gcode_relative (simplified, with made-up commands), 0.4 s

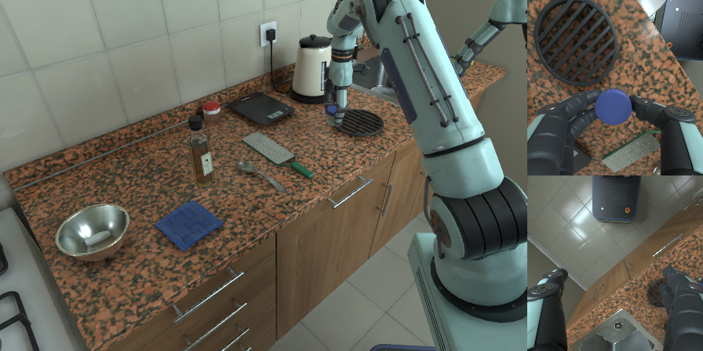R 531 23 297, 0 0 -100, 0 100 0, 152, tips 0 -92 177, 15 90 178, -15 90 178. L 646 392 98, 0 -1 -100, -99 -13 1, 41, tips 0 32 176, 15 -32 178, -15 -31 178. Camera -369 538 658, 77 7 -63, 7 -100 -2

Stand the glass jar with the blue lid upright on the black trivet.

T2 G91 G1 X57.1 Y-62.4 Z3.3 A0.0 B0.0 C0.0 S26.0
